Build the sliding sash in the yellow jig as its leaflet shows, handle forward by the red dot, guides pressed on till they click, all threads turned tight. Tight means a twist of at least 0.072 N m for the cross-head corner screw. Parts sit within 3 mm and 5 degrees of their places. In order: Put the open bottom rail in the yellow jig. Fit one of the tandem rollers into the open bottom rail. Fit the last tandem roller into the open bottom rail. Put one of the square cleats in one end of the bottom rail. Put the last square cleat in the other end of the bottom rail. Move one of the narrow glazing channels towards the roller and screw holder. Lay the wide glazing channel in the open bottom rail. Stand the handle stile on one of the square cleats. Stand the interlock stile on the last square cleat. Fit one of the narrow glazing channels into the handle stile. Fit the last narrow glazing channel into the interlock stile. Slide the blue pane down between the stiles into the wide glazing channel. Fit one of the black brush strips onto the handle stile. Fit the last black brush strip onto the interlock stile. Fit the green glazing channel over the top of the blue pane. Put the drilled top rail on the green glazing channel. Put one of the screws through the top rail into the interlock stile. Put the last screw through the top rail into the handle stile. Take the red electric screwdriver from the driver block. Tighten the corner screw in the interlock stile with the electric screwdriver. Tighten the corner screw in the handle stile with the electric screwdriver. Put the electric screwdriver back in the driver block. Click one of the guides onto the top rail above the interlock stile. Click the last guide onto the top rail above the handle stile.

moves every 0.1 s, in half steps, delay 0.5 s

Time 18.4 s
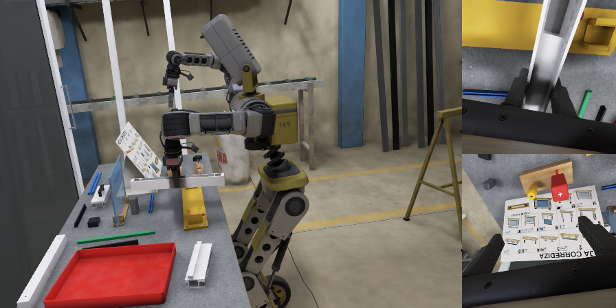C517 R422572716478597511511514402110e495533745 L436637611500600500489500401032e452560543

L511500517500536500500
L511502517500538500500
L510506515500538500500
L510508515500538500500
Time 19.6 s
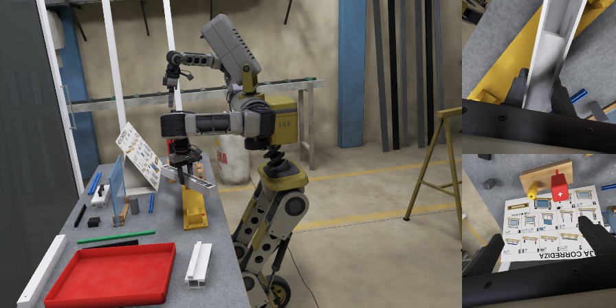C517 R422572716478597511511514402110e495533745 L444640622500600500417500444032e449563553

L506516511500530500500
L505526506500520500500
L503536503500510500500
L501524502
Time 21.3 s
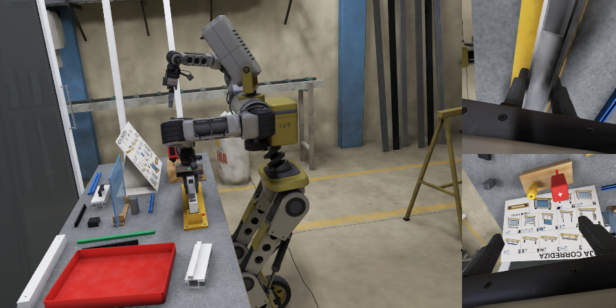C517 R422572716478597511511514402110e495533745 L447654626500600497401500487032e447571561

L500514497
L502520499
L502524499
L499522498
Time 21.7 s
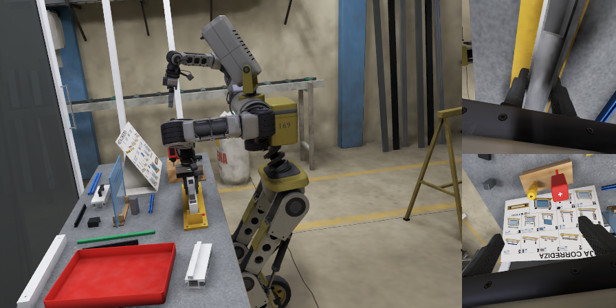C517 R422572716478597511511514402110e495533745 L447655626500600500401500487032e447572560

L499516498
hold
hold
L500506497500500500518
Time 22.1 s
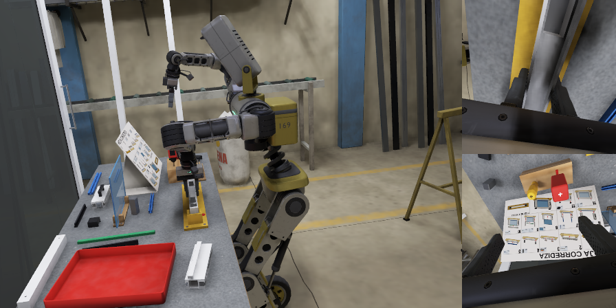C517 R422572716478597511511514402110e495533745 L447659626500600501401500487032e447575560

hold
L500502500
hold
hold
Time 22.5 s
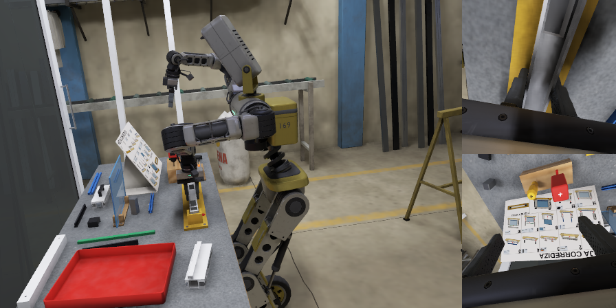C517 R422572716478597511511514402110e495533745 L447661626500600500401500487032e447576560

hold
R476486499499500498460 L500474500e499476498
R452472498497500497460 L500448500
R442462499498500494460 L500434490
R451460504498500494500 L500430474498502501500
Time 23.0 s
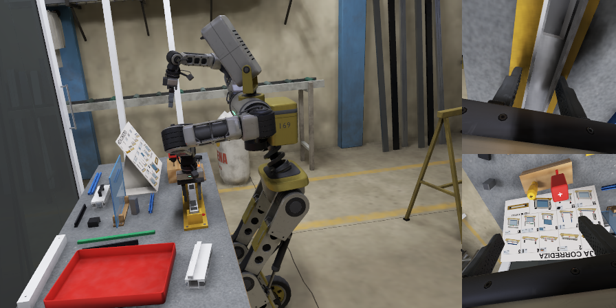C517 R422572716478597511511514402110e495533745 L447662626500600500401500487050e447576560

R493478511498500494500 L501434448497504503500
R538506518497500497500 L502444421497504503500
R555548517497500497500 L503448407495504504500e534456415
R551582512498500494500 L502450405495504504500e542454416
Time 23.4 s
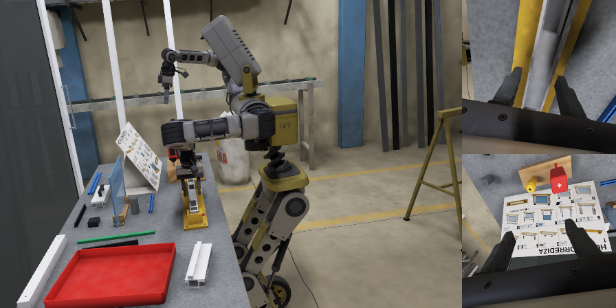C517 R413567716480598510512512401064e489527739 L447652625500600500401500487050e447570558

R542600510496500493500 L499452405494504502500e551458417
R538604508496500493500 L502452405494504502500
R535596505498500494500 L502452411494504505500
R532590505498500494500 L501456416495504504500
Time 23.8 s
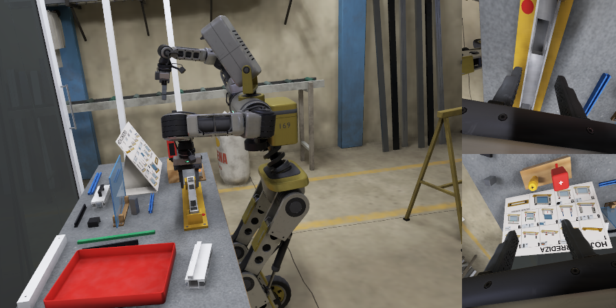C517 R418568719484598508512510401064e491530742 L447639610497600498401497490050e452560543

R528584503e518560519 L502460423494504502500
R528578503499500496500e529502504 L501464429494502502500
R529574504498500494500e532472497 L501464429495502504500
R531586506498500494500 L500460422495504504500
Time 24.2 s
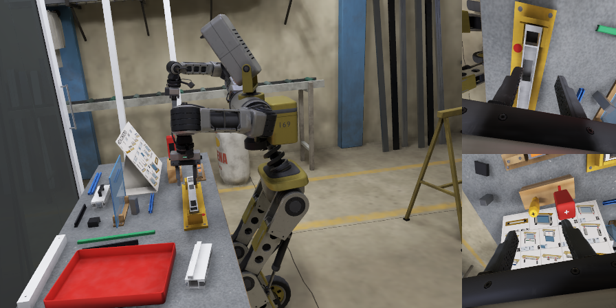C517 R426590721488599506513507401064e495547752 L447628589493600495400493493050e465552525

R534598506498500494500 L500454412494504502500
R536604506498500494500 L501450406494504502500
R536604506498500494500 L501448403495504504500
R535602505498500494500 L499448405494504505500
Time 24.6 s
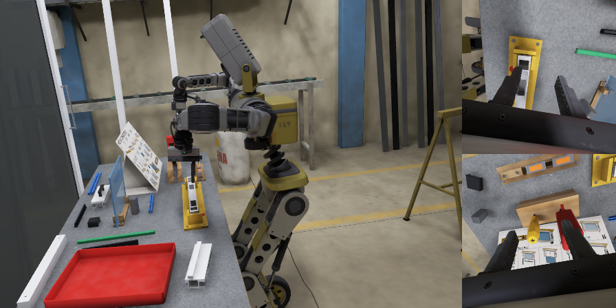C517 R432608721492600504513505401064e500552754 L448620573491599492401490495050e479550512

R535596505498500494500 L499450405494504505500e573520479
R529578504496500495500 L501450403494504505500e568518485
R521556503 L501448403495504504500
R511532501 L501450406494504502500
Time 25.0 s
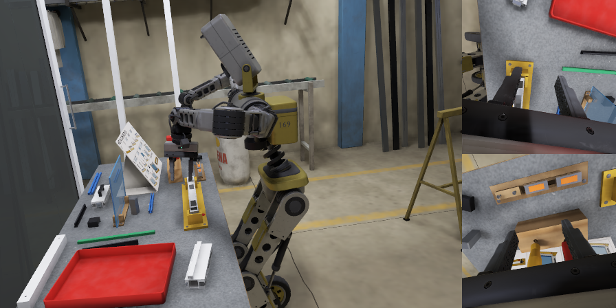C517 R440630723496600502513503401064e502550753 L448609553488599490401488499050e498553502

L500452412493502504500
L500462428495502504500
L500472446497502503500
L499484470
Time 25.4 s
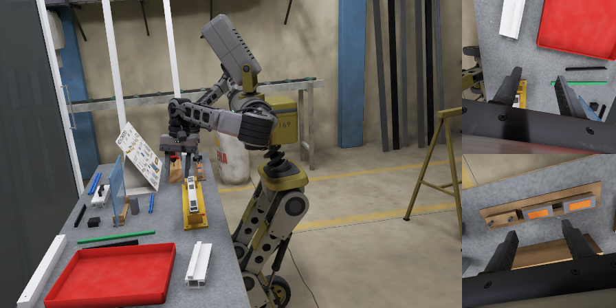C517 R446647723499600500513500401064e499554754 L448598533484598487401484503050e514559498

hold
L499498498
hold
R500502500
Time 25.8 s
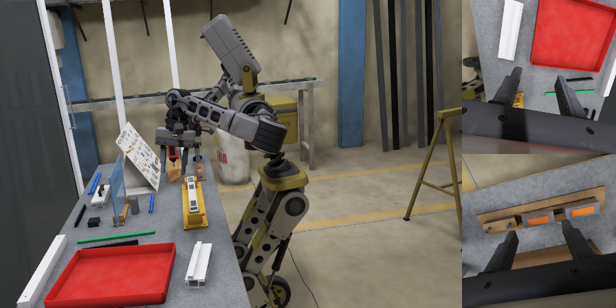C517 R447649723499600500513500401064e499554754 L448590517482597485402482506050e520562497

R500512500500500497500
R501526502500502497500
R501534502
R501536502
R500532500
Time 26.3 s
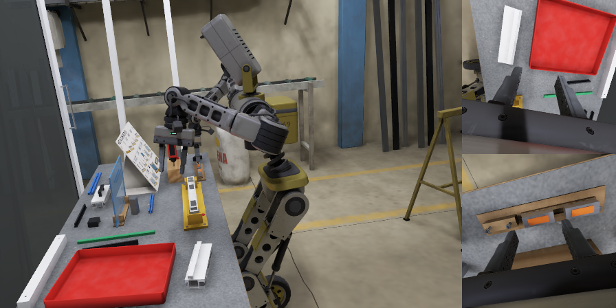C517 R447649723499600500513500401064e499554754 L448589516481597484402482506050e520562497

R500528500
R500518500
hold
hold
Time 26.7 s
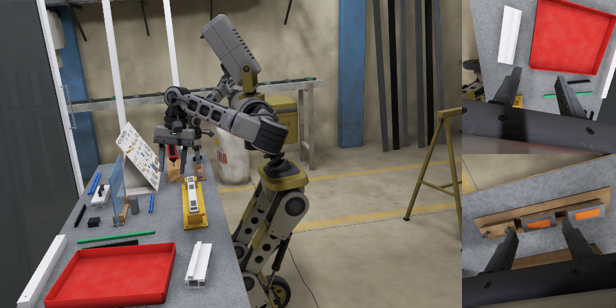C517 R447654724501600500512500401064e497559754 L448589516481597484402482506050e520562497

R502500499500500500460
R500500500500500500460
R500500500499500498490
R500500500500500500490
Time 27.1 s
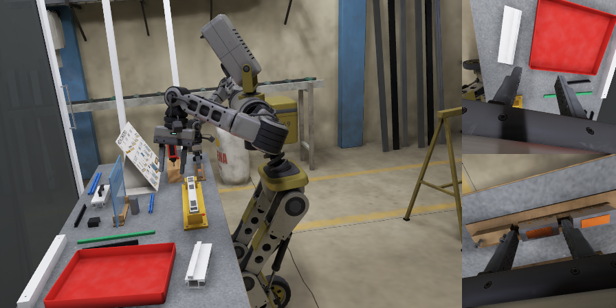C517 R447659724501600500512500401064e496562755 L448589516481597484402482506050e520562497

R499500498500500500490
R500500500
hold
hold
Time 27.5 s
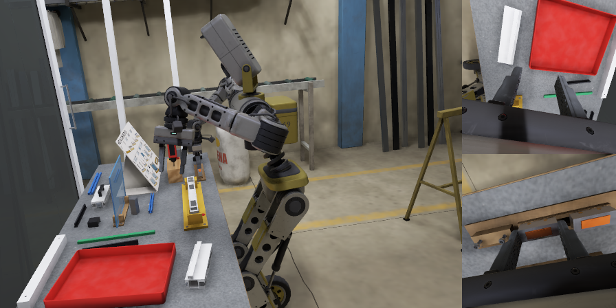C517 R447659724501600500512500401053e496562755 L448589516481597484402482506050e520562497

hold
hold
R500476500
R501450494
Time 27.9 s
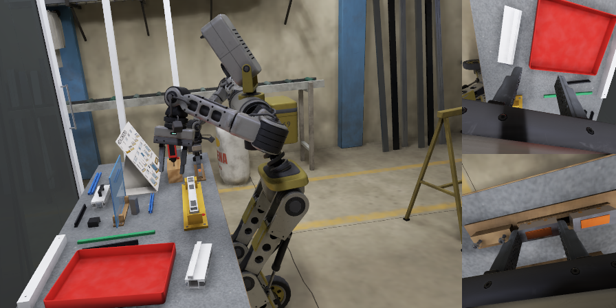C517 R447659724501600500512500401053e496562755 L448589516481597484402482506050e520562497

R497438468
R497440440
R497448417
R495456406
R497470399
R497484396
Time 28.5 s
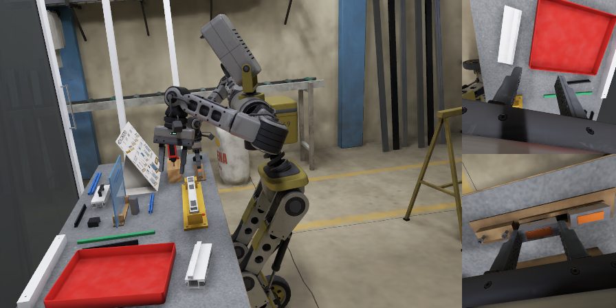C517 R447652722501600500512500401053e497557754 L448589516481597484402482506050e520562497

R495494393
R495498393
R496500392501498502500e412604425
R496500392e408566420
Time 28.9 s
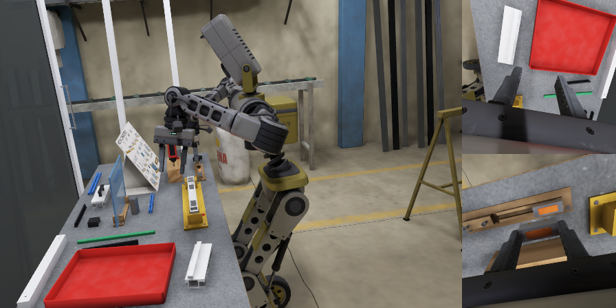C517 R446641704501600500512500401053e492571754 L448589516482597484402482506050e520562497

R496500392e407532421
R495500393e410510419
R497502399497500500500e420494421
R497506412e433482431
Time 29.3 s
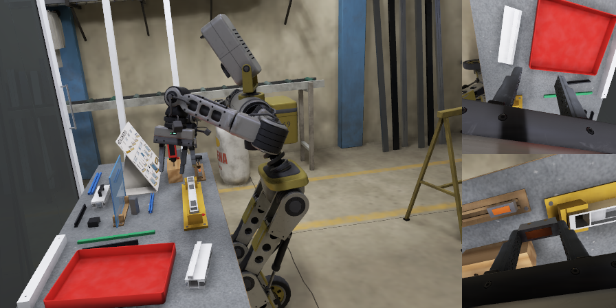C517 R445640681501600500512500401053e474599742 L448589516482597484402482506050e520562497

R500520446e460480461
R499530477e485486489 L500500500
R499522496e498492501
R500508500
